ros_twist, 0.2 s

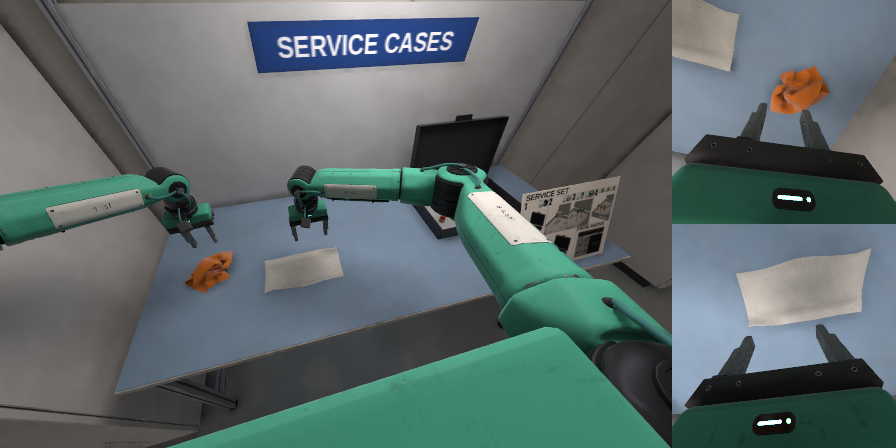R 639 -62 157, 0 -1 -100, -1 100 -1, 89. L 660 261 193, 0 0 -100, -11 99 0, 48. Base. Head -14 46. Camera 135 -19 722, 67 -17 -72, -25 -97 0

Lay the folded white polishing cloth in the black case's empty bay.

right_twist: {linear: {x: -0.023, y: 0.040, z: -0.081}, angular: {x: 0.00, y: 0.00, z: -0.04}}
right_gripper: {position: 0.089}
left_twist: {linear: {x: 0.000, y: 0.000, z: 0.000}, angular: {x: 0.00, y: 0.00, z: 0.00}}
left_gripper: {position: 0.048}
cmd_vel: {linear: {x: 0.000, y: 0.000}, angular: {z: 0.00}}
head: {pan: 0.00, tilt: 0.00}
